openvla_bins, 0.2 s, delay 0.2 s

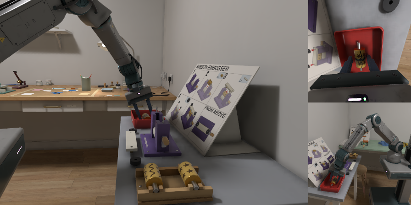R -37 56 923, 31 92 25, -93 34 -13, 44. Camera 274, 3 -98 -20

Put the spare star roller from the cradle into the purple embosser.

130 94 114 128 128 127 129
